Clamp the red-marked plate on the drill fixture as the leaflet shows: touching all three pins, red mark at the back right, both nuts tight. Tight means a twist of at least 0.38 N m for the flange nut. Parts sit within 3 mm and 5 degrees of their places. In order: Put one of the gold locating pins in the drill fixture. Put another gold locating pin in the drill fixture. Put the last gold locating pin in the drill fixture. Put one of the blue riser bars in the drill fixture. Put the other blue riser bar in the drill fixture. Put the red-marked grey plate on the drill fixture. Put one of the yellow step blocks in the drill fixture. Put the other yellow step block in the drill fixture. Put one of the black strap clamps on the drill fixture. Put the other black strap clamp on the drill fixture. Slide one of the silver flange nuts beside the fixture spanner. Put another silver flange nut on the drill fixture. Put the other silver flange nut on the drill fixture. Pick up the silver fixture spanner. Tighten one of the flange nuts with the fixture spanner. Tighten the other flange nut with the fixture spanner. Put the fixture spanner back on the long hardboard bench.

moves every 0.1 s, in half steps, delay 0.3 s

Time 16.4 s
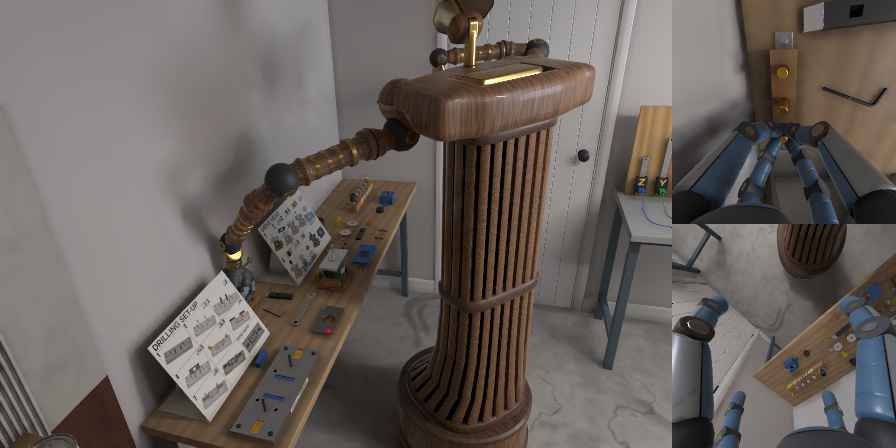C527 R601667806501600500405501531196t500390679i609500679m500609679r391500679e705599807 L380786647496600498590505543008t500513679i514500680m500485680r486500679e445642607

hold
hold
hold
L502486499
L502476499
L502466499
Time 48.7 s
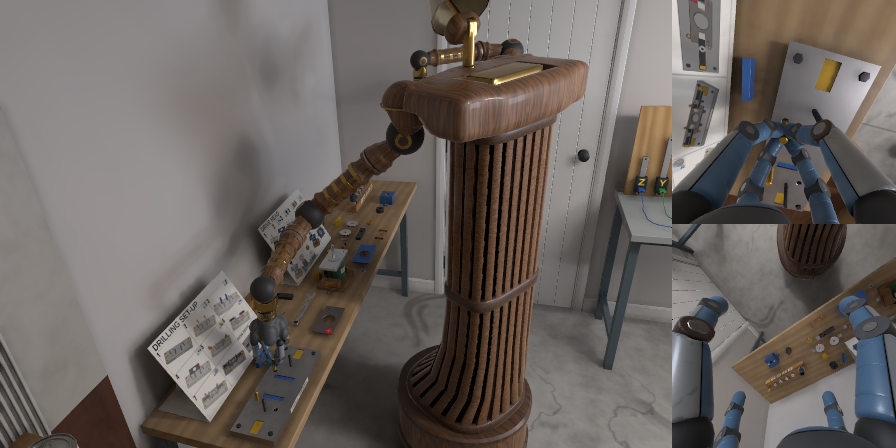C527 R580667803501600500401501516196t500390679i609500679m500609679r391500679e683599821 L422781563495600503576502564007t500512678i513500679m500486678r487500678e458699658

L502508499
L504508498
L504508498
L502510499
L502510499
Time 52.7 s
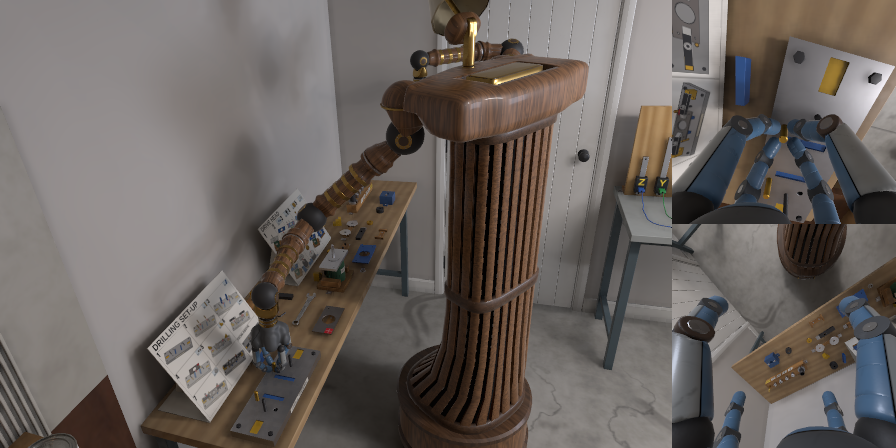C527 R580667803501600500401501516196t500390679i609500679m500609679r391500679e683599821 L422786563495600503576502564020t500520679i520500678m500480679r480501679e460701657

L512440559e502488569
L516458588e514494592
L517474602e527502601
L517486606499500498500e535504601
L515490607e540500599
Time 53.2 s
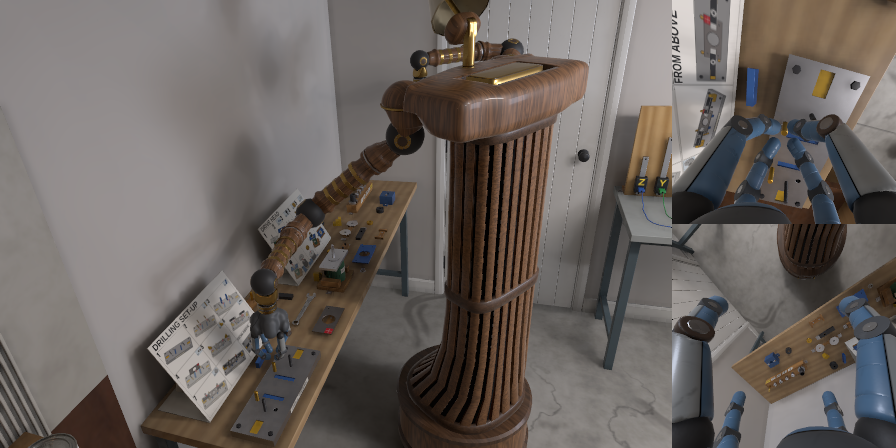C527 R580667803501600500401501516196t500390679i609500679m500609679r391500679e683599821 L423775569495600503576502564021t500520679i520500678m500479679r479500679e459699665

L508490606e539492592
L498492605e538486586
L482494604e533482577
L467494601e526476568
L453492596
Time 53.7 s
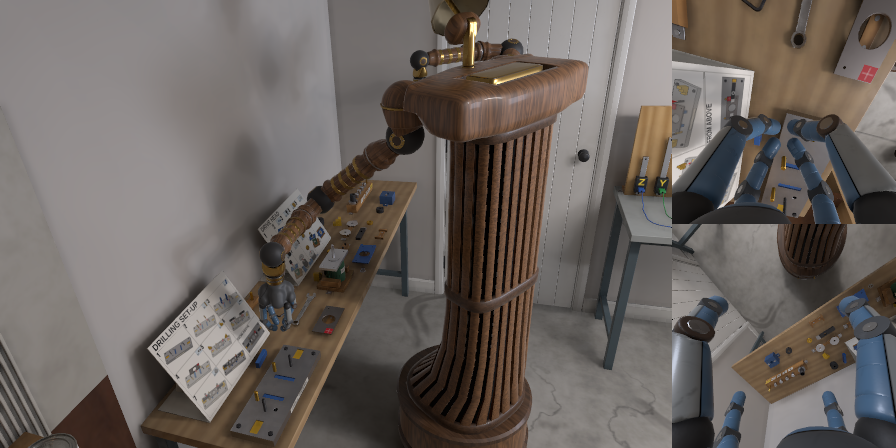C527 R580667804501600500401501516196t500390679i609500679m500609679r391500679e683599821 L426770598495600502576503564021t500520679i520500678m500479679r479500679e468698693

L446492591
L443492590
L444494588e510470540
L444494588e508468537
L442492588e508472532
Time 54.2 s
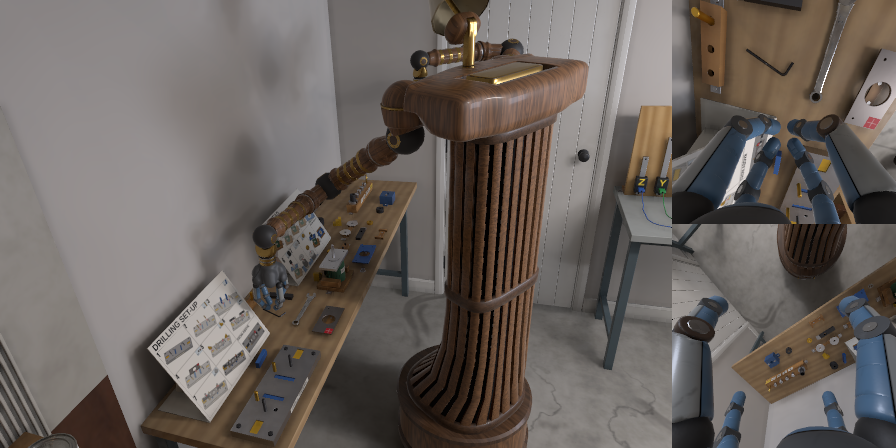C527 R580667804501600500401501516196t500390679i609500679m500609679r391500679e683599821 L415768625495600502576502564021t500520679i520500678m500479679r479500679e476693710

L442492588e506474529
L442492588e504474525
L447492579499498503500
L454494569
L470496547
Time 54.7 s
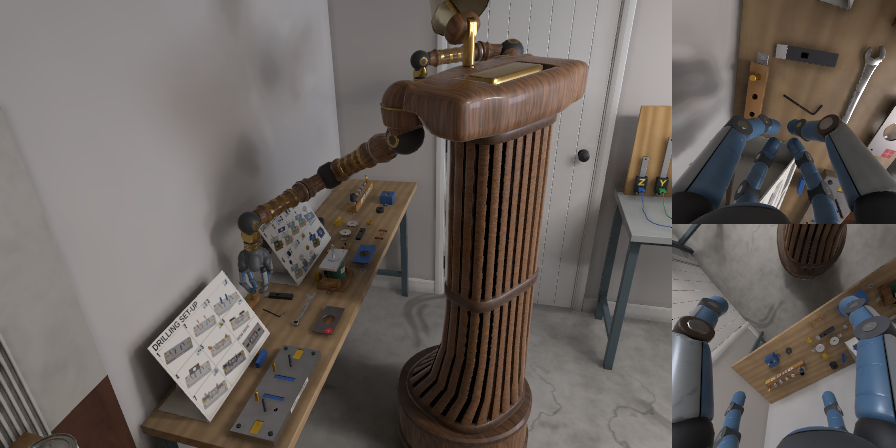C527 R581667804500600500401500516196t500390679i609500679m500609679r391500679e683599821 L399766651496600502576502564021t500520679i520500678m500479679r479500679e477685719

L488496520
hold
hold
hold
hold
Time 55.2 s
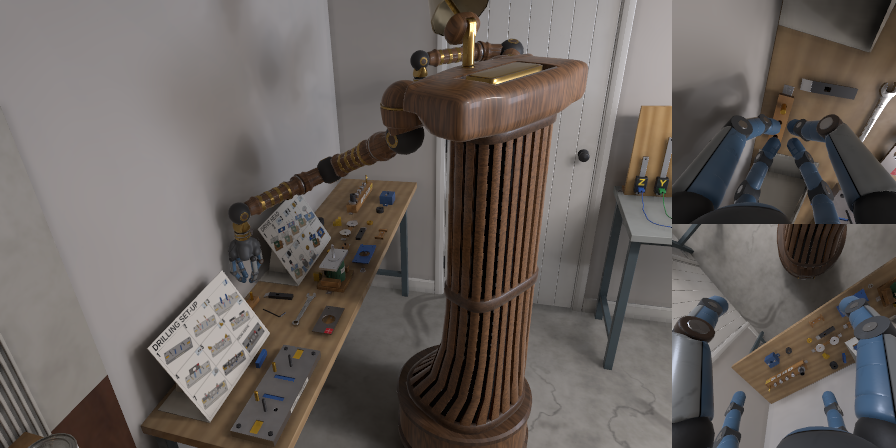C527 R580667804500600500401500516196t500390679i609500679m500609679r391500679e683599821 L388765666495600501576503565021t500520679i520500678m500479679r479500679e478681722

hold
L501500497
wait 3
L499520503
L498544505
L498560505e500518487
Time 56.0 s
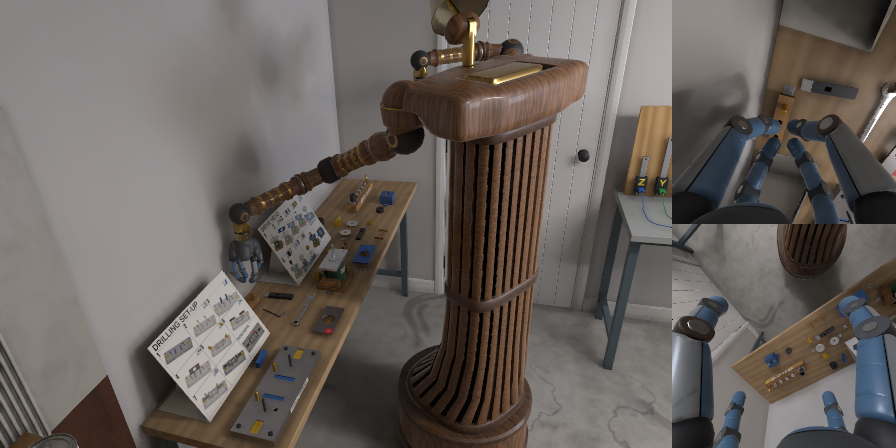C527 R581667803500600500401500516196t500390679i609500679m500609679r391500679e683599821 L388766666495600502576503565021t500520679i520500678m500479679r479500679e478682722

L498566505
L500558504
L500542500
L502530499
L504522498
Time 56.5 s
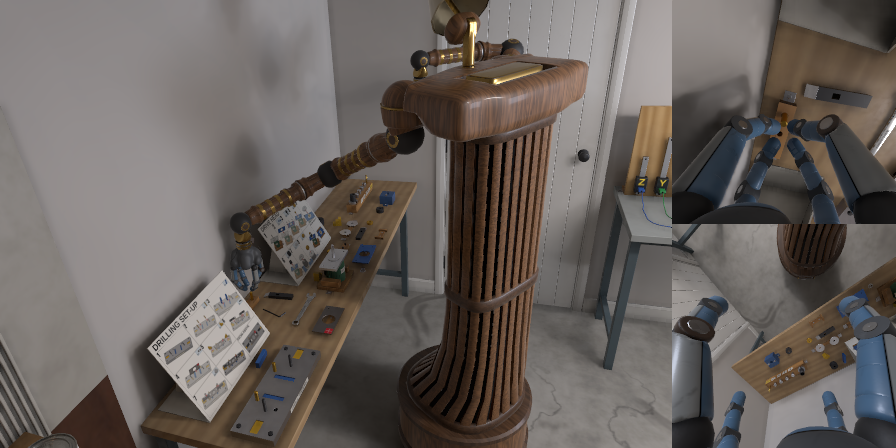C527 R580667804500600500401500516196t500390679i609500679m500609679r391500679e683599821 L387778668495600502576503565021t500520679i520500678m500479679r479500679e478686719

L504512498500500500500
hold
hold
hold
Lt500496500i496500500m500505500r504500500
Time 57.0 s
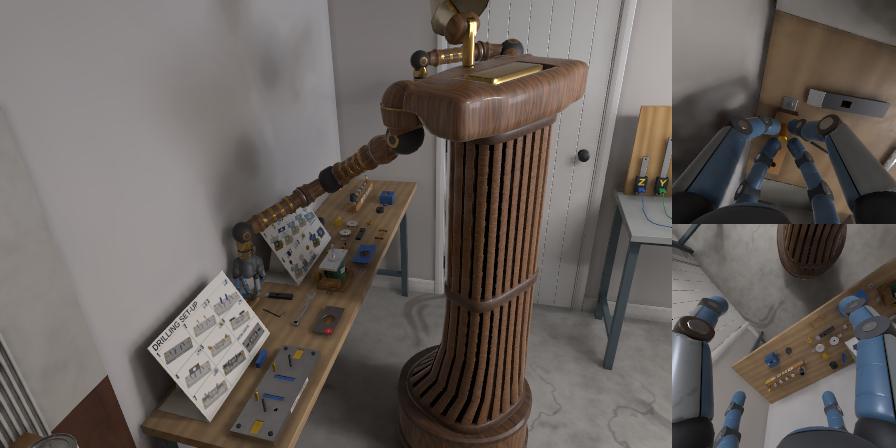C527 R581667803500600500401500516196t500390679i609500679m500609679r391500679e683599821 L387787668495600502576503565021t500520679i520500678m500479679r479500679e478690716

hold
Lt500495500i496500500m500505500r505500500
Lt500495500i495500500m500505500r505500500
Lt500495500i495500500m500505500r505500500
Lt500495500i495500500m500506500r505500500
Lt500501500i500500499m500501499r505500500
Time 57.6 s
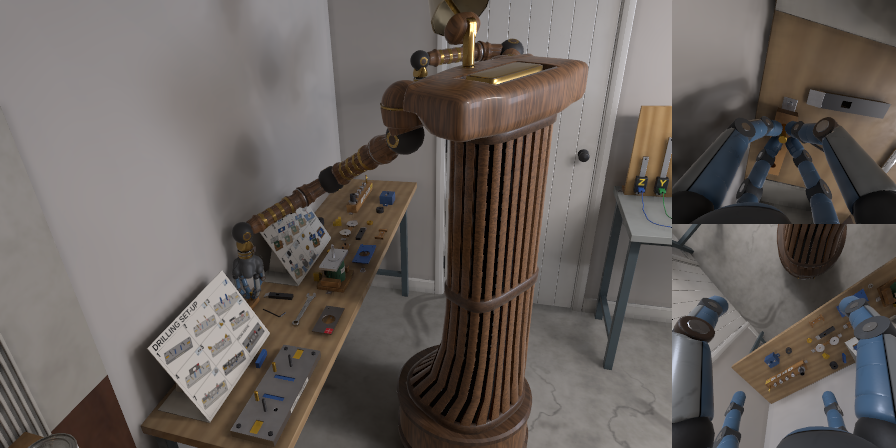C527 R581667804500600500401500516196t500390679i609500679m500609679r391500679e683599821 L387787668495600502576503565012t500516679i517500679m500484679r483500679e478690717

Lt500496498i494500497m500507496r505500497
Lt500490494i486500492m500515491r513500492
Lt500488493i483500490m500517490r514500490
Li484500491
Lt500490494i485500491
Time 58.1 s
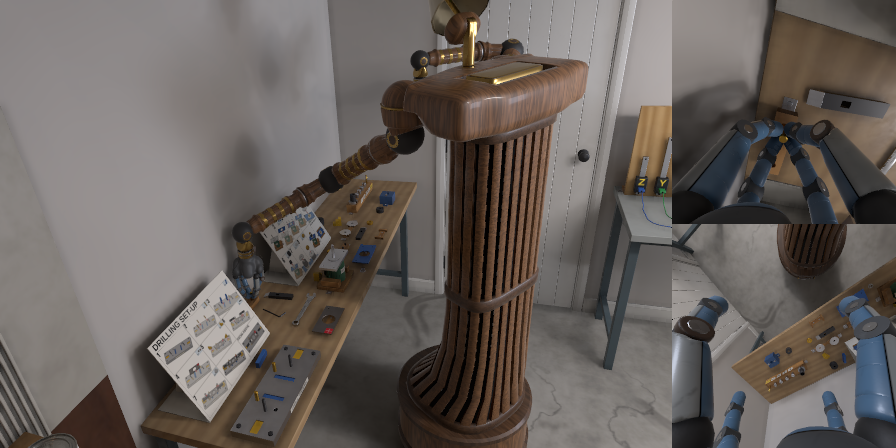C527 R581667804500600500401500516196t500390679i609500679m500609679r391500679e683599821 L388786668495600502576503565008t500514679i515500679m500486680r487500679e478690717

Lr513500492
hold
hold
L501486497
L501470497
L511452494e500480518
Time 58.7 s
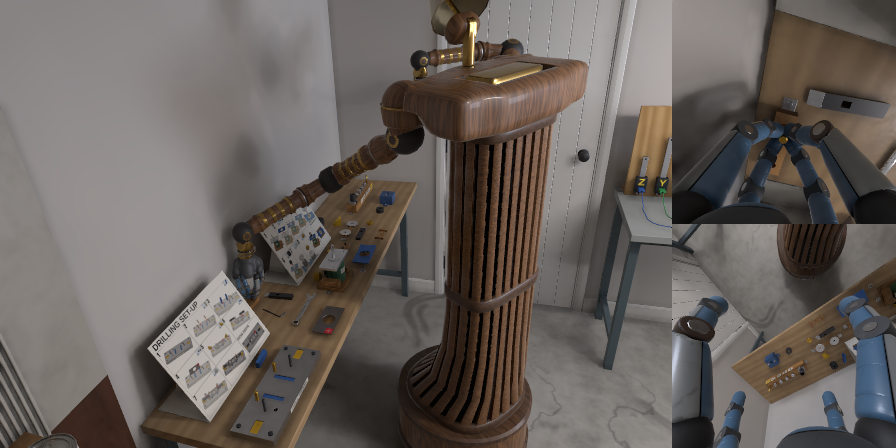C527 R581667803500600500401500516196t500390679i609500679m500609679r391500679e683599821 L388787668495600502576503565006t500512679i514500679m500487679r487500678e478690717

L524444485e506478524
L545450465t500489494i485500491m500517490r514500492e515492519
L564466440t500488493i483500490m500519489r516500490e517506511
L560478420t500487492i481500488m500521487r518500489e504512495
L546486406t500486491i480500487m500522486r519500488e488514477
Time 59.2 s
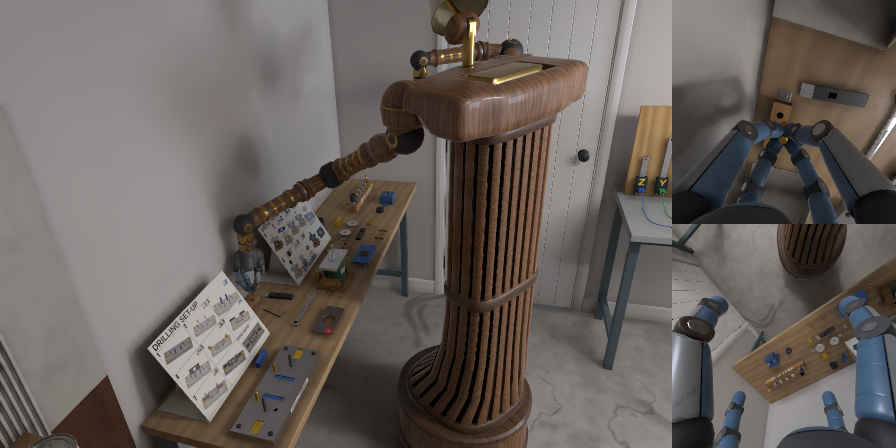C527 R580667804501600500401501516196t500390679i609500679m500609679r391500679e683599821 L393775664495600502576503565006t500512679i514500679m500487679r487500678e480686721

L537492398e477516465
L533494398t500486492i480501488e473516460
L533494399e473516456
L533492398e471516452
L533490398e471516448
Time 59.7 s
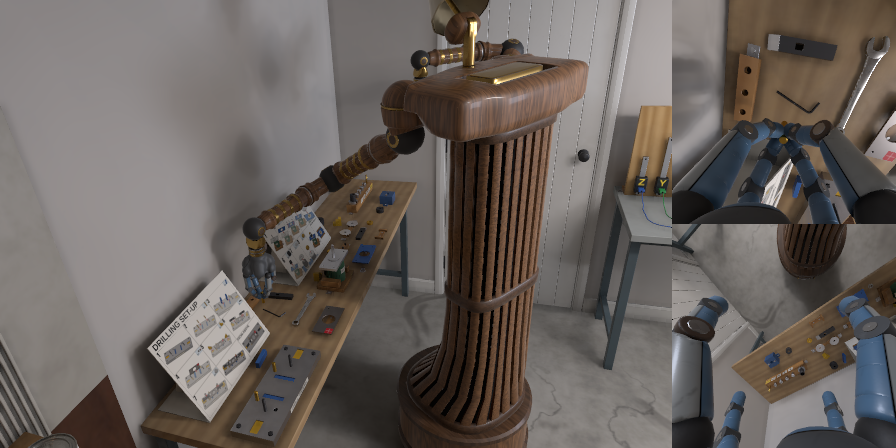C527 R581667803500600500401500516196t500390679i609500679m500609679r391500679e683599821 L405771642495600502576503565006t500512678i513500678m500487679r488500678e479689718

L532490400e470514446
L532492400e471514443
L533492399e471514440
L533492398e471510436
L528494398e473510431
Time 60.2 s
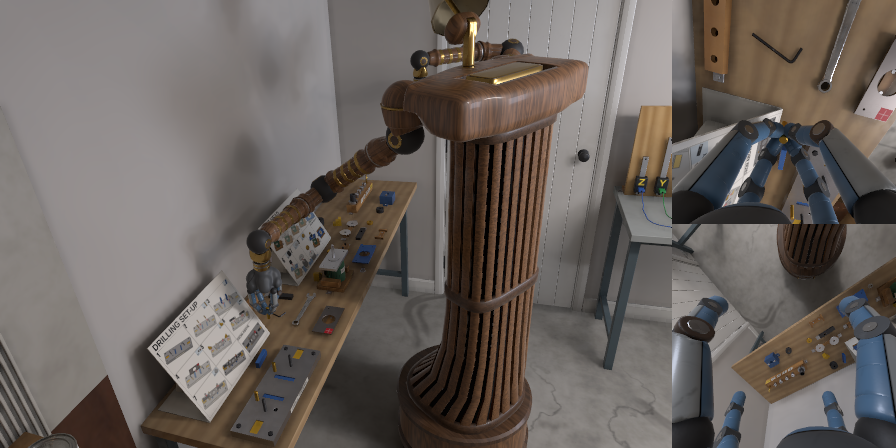C527 R581667803500600500401500516196t500390679i609500679m500609679r391500679e683599821 L415769611495600502576502565006t500512679i513500678m500487679r488500678e469694700

L525496397e473508426
L522498399e471504423
L516498397m501521487e474502419
L512500397e476500415
L511500395e477496413
